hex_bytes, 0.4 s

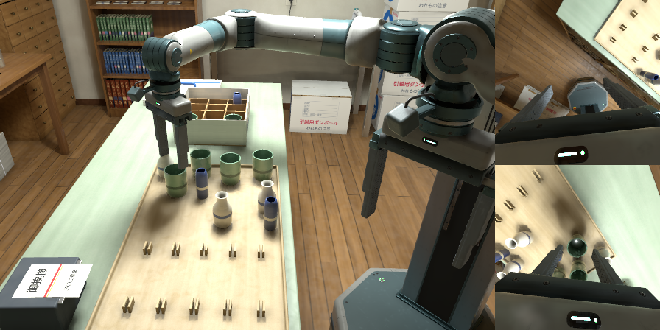R -185 515 865, 0 100 0, -68 0 73, 74. L 234 375 429, 0 100 0, -68 0 73, 128. Base. Camera 632, 0 53 85, 100 0 0

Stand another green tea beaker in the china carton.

7F87F59AC8008008006B4800800800800800800000800800800
